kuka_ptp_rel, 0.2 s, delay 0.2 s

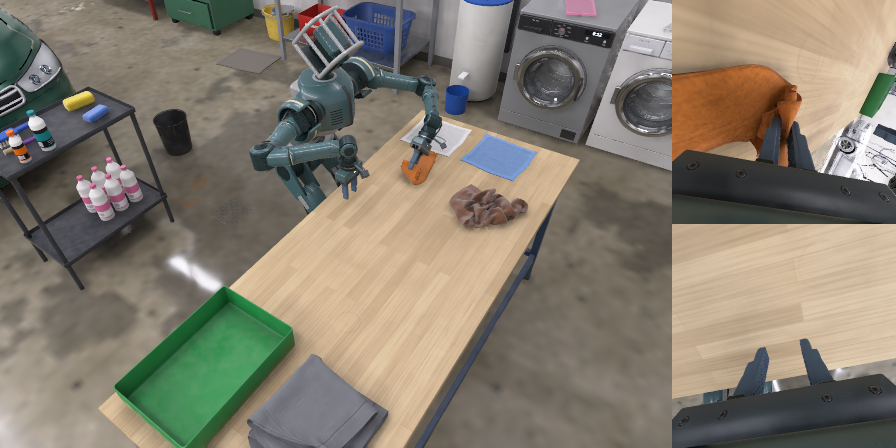R joints 121 73 -110 114 -78 95 -140, 387 -343 143, 1 0 -100, 0 -100 0, 42. L joints 72 40 -79 101 105 -54 47, 453 18 55, -3 -72 -70, -4 -70 72, 11. Torso joints 293. Base. Camera 1217 -1493 1350, -45 57 -69, 81 58 -4

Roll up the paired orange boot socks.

L: PTP_REL {A1 -1.10, A2 0.48, A3 0.09, A4 0.28, A5 -0.32, A6 1.49, A7 -0.28}
L: GRIP(10.1)
